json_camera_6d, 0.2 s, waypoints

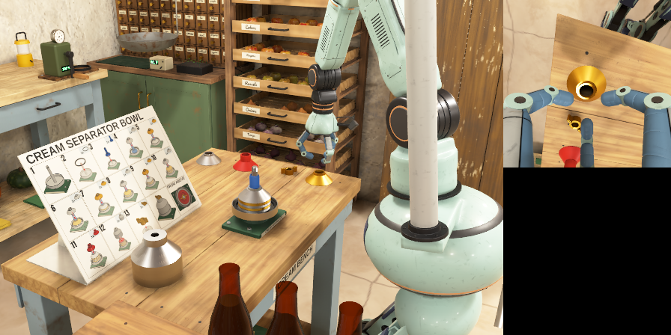R 204 -23 1571, 1 92 39, -71 28 -65, 41, tips 0 -28 133, 25 14 132, -25 14 132. Base. Camera 1480, 0 -92 -39
{"arm": {"position": [0.204, -0.023, 1.571], "rotation": [0.708, 0.273, -0.651, -0.706, 0.281, -0.650], "gripper": 0.041, "thumb": [0.000, -0.028, 0.133], "index": [0.025, 0.014, 0.132], "middle": [-0.025, 0.014, 0.132]}, "base": [0.000, 0.000, 0.000]}

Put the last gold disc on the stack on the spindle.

{"arm": {"position": [0.204, -0.009, 1.577], "rotation": [0.708, 0.273, -0.651, -0.706, 0.282, -0.649], "gripper": 0.042, "thumb": [0.000, -0.029, 0.133], "index": [0.025, 0.015, 0.132], "middle": [-0.025, 0.014, 0.132]}, "base": [0.000, 0.000, 0.000]}
